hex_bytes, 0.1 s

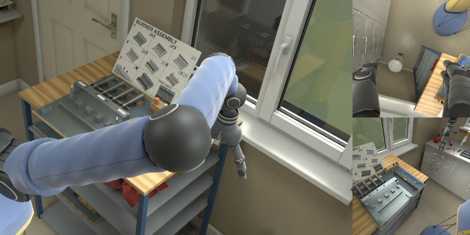R 233 938 967, -1 100 0, -89 -1 45, 152, tips 0 -92 177, 15 90 178, -15 90 178. Base. Camera 2131, 7 62 78, 99 -12 0

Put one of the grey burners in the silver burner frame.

80480F7F68008008000008008008008008008008008008008198EF7B5
